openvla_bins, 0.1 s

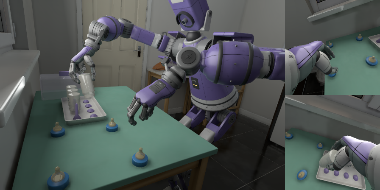R -243 -67 716, 20 97 11, -94 23 -27, 44, tips 15 16 124, 24 74 125, 6 75 126, -10 43 56. L -7 71 528, -26 83 50, 77 -13 62, 36, tips 15 -22 124, 24 -73 125, 6 -74 125, -10 -40 66. Base. Camera 1142, 7 -95 -30

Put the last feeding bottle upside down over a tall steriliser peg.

123 131 128 134 119 136 76 128 128 128 128 128 128 128 128 128 128 128 128 130 135 124 114 131 131 83 127 137 130 129 124 129 129 124 129 129 128 131 128 128 128
